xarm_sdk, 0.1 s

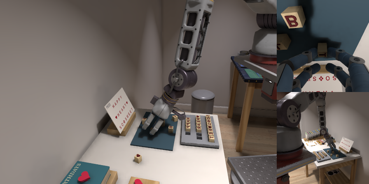R 762 193 41, 47 -18 -87, 35 94 0, 16, tips 18 -16 147, 18 15 147, -18 13 147, -18 -13 147. Base. Camera 800 862 491, 0 -92 -40, -100 3 -6
arm.set_servo_cartesian([762.0, 192.8, 40.6, 180.0, 30.1, 159.3])
arm.set_gripper_position(105)
arm.move_thumb(18.3, -16.2, 146.9)
arm.move_index(18.4, 15.3, 147.4)
arm.move_middle(-18.4, 13.1, 146.6)
arm.move_ring(-18.4, -13.2, 146.6)
base.move(0.0, 0.0, 0.0)

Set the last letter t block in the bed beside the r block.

arm.set_servo_cartesian([762.0, 192.8, 53.6, 180.0, 30.1, 159.3])
arm.set_gripper_position(0)
arm.move_thumb(18.3, -9.2, 143.8)
arm.move_index(18.4, 3.3, 142.5)
arm.move_middle(-18.4, 4.1, 142.6)
arm.move_ring(-18.4, -4.2, 142.6)
base.move(-0.2, 0.1, 0.0)
